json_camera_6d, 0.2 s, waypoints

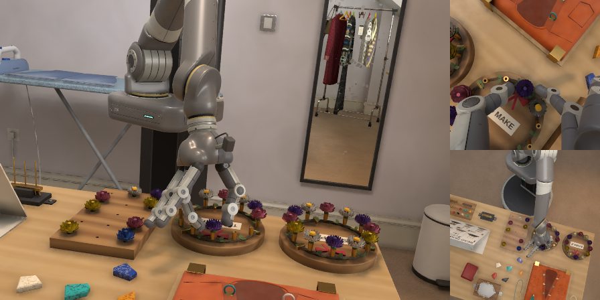R -25 138 905, 12 99 -11, -87 5 -50, 39, tips 0 -32 176, 30 122 160, 0 30 178, -30 121 160. Camera 453, 8 -96 -28
{"arm": {"position": [-0.025, 0.138, 0.905], "rotation": [0.487, -0.151, -0.860, -0.865, 0.051, -0.499], "gripper": 0.039, "thumb": [0.000, -0.032, 0.176], "index": [0.030, 0.122, 0.160], "middle": [0.000, 0.030, 0.178], "ring": [-0.030, 0.121, 0.160]}}

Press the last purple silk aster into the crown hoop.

{"arm": {"position": [-0.025, 0.137, 0.905], "rotation": [0.487, -0.151, -0.860, -0.865, 0.050, -0.499], "gripper": 0.039, "thumb": [0.000, -0.032, 0.176], "index": [0.030, 0.125, 0.157], "middle": [0.000, 0.030, 0.178], "ring": [-0.030, 0.124, 0.157]}}
